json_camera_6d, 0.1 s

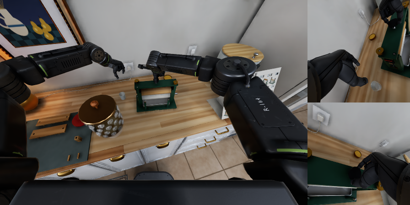R 20 -148 659, -2 63 77, 31 -73 61, 18, tips 12 17 105, 14 57 105, 6 38 53, -9 36 47, -19 35 43. L -206 -173 634, -1 61 80, -47 70 -54, 26, tips 13 -12 105, 12 -66 105, 5 -37 62, -9 -34 55, -18 -33 50. Base. Head 0 52. Camera 661, 0 -61 -79
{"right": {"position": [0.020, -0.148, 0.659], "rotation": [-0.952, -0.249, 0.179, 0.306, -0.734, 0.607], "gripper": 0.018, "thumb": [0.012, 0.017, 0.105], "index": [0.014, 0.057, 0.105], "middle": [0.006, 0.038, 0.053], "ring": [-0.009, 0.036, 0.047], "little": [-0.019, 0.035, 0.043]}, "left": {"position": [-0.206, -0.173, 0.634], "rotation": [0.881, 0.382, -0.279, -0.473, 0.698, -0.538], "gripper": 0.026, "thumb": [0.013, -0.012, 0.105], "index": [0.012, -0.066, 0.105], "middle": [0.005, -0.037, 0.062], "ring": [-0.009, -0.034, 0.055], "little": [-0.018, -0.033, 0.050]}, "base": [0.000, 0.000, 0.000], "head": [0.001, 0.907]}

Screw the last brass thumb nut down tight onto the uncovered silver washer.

{"right": {"position": [0.017, -0.151, 0.657], "rotation": [-0.918, -0.314, 0.241, 0.396, -0.708, 0.584], "gripper": 0.003, "thumb": [0.019, 0.042, 0.097], "index": [0.016, 0.036, 0.097], "middle": [0.006, 0.038, 0.054], "ring": [-0.009, 0.036, 0.047], "little": [-0.018, 0.035, 0.043]}, "left": {"position": [-0.207, -0.174, 0.635], "rotation": [0.881, 0.382, -0.278, -0.473, 0.697, -0.539], "gripper": 0.026, "thumb": [0.013, -0.012, 0.105], "index": [0.012, -0.066, 0.105], "middle": [0.005, -0.037, 0.061], "ring": [-0.009, -0.034, 0.055], "little": [-0.018, -0.033, 0.049]}, "base": [0.000, 0.000, 0.000], "head": [0.001, 0.907]}
